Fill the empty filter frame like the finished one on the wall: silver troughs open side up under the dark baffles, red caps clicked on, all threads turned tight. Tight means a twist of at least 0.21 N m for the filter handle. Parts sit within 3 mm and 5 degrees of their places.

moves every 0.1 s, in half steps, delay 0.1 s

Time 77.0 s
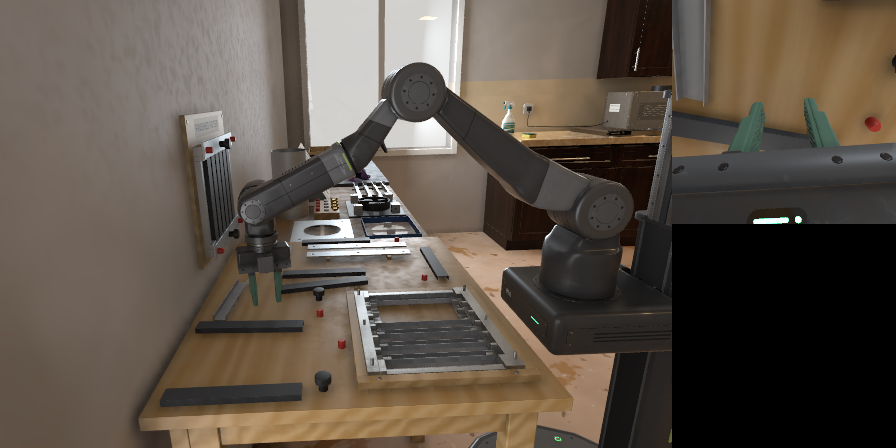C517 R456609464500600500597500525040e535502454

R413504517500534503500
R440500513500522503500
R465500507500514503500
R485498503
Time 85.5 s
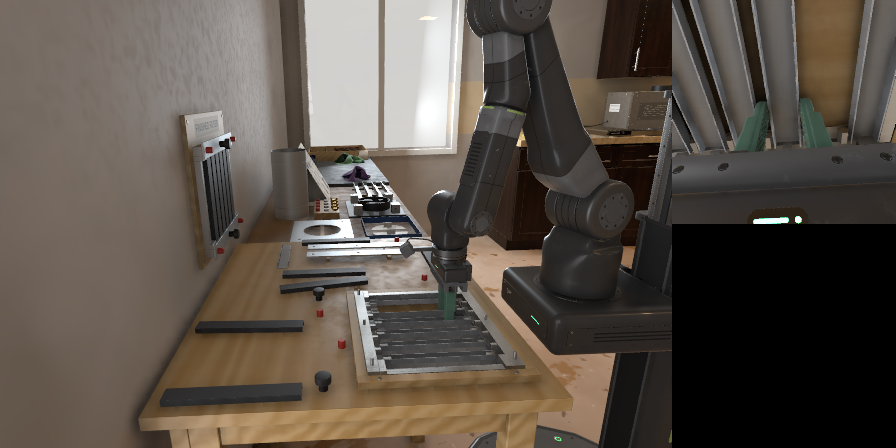C517 R557615454500600500495500600032e572466442

hold
R502488501
R500474503
R496458505500502500500
R488450511500506500500
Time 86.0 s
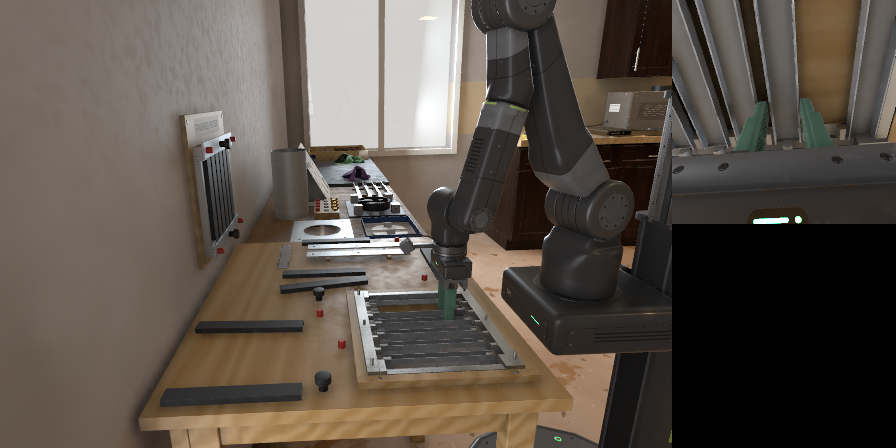C517 R557612454500600500495500600032e576464444

R471464528500514500500
R450484544500522500508
R428496562500532500500
R415502575500540500500
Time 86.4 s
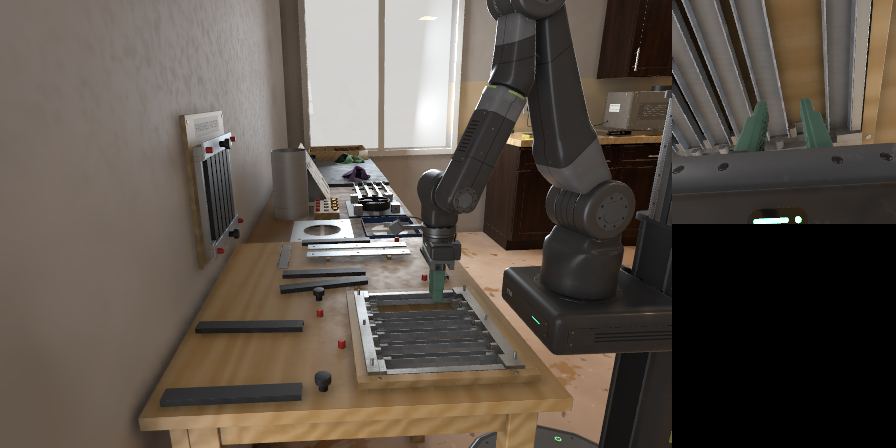C517 R550605460500600499505501600032e581460451

R409506581500542500500
R408506582503542500500
R408506582503542500500
R408506582502542501500
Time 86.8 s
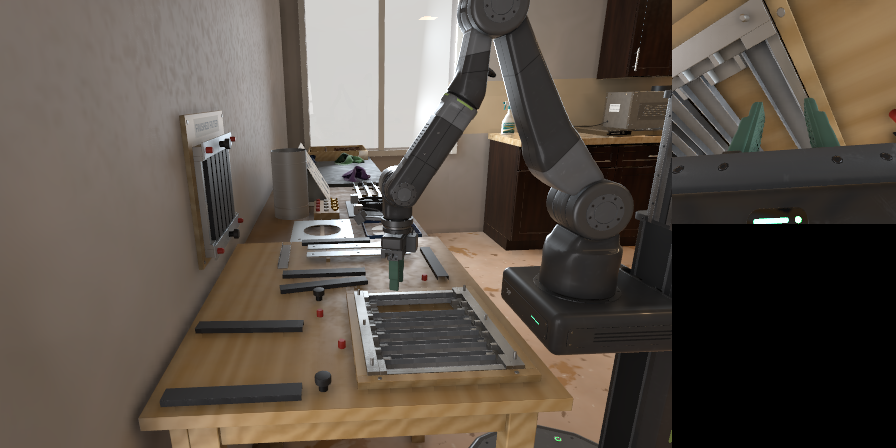C517 R530606477500600499536501593040e570465461

R408504582502542501500
R408504582502542501500
R408506582502542501500
R408506582502542501500
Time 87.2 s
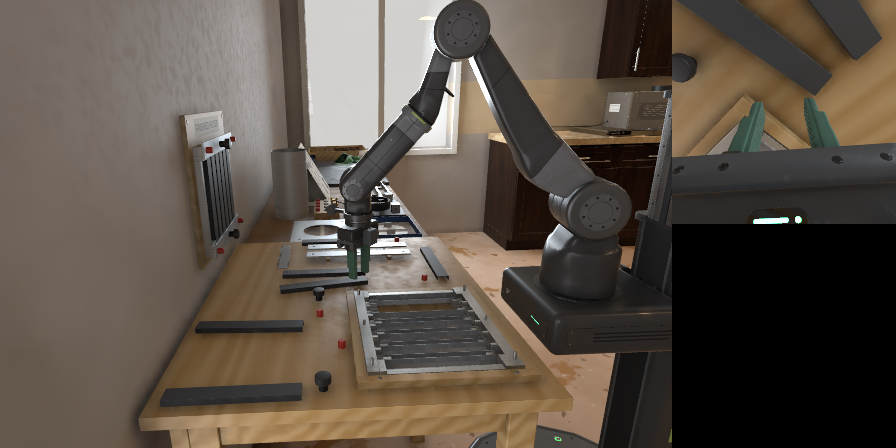C517 R509607495500600500564500577040e559474472

R407504581502542501500
R408504580502542501500
R409504581500542503500
R409504581500542503500
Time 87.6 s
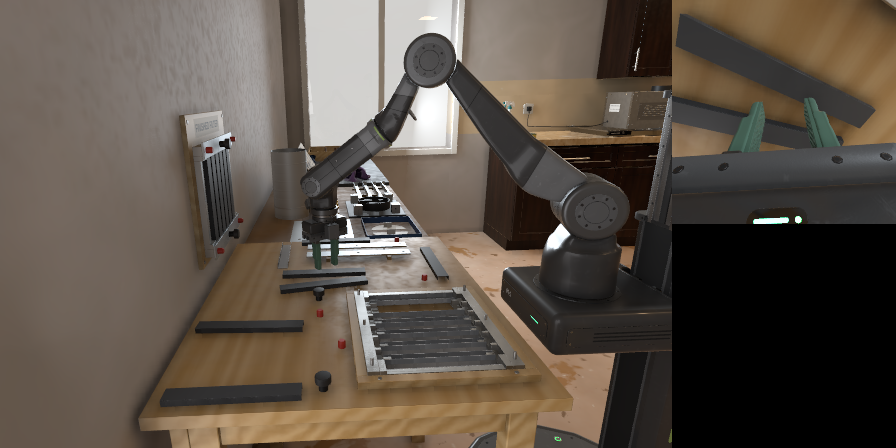C517 R488608514501600500585500552040e548486482

R409504581500542500500
R411504576500540500500
R424502567502534501500
R438500553502528501500
